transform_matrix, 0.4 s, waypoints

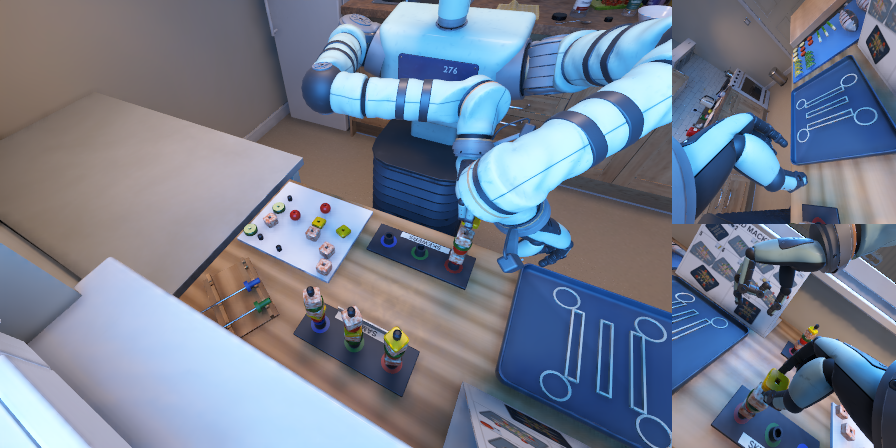R 421 196 176, -1 24 -97, 100 2 0, 16, tips 13 18 104, 13 58 105, 6 37 56. L 497 296 200, -4 -3 -100, 54 -84 0, 27, tips 13 -12 105, 12 -66 106, 6 -37 62. Base. Camera 857 199 634, -52 -38 -77, -51 86 -8
right matrix: -0.015 1.000 -0.006 0.421 0.971 0.016 0.238 0.196 0.238 -0.002 -0.971 0.176; gripper: 0.016; thumb: 0.013 0.018 0.104; index: 0.013 0.058 0.105; middle: 0.006 0.037 0.056
left matrix: 0.838 0.544 -0.035 0.497 0.543 -0.839 -0.028 0.296 -0.045 0.004 -0.999 0.200; gripper: 0.027; thumb: 0.013 -0.012 0.105; index: 0.012 -0.066 0.106; middle: 0.006 -0.037 0.062
base: 0.000 0.000 0.000

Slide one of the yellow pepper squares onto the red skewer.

right matrix: -0.010 1.000 0.004 0.421 0.974 0.009 0.225 0.196 0.225 0.006 -0.974 0.170; gripper: 0.001; thumb: 0.013 0.024 0.104; index: 0.013 0.053 0.104
left matrix: 0.838 0.544 -0.036 0.497 0.543 -0.839 -0.027 0.296 -0.045 0.004 -0.999 0.200; middle: 0.006 -0.037 0.061
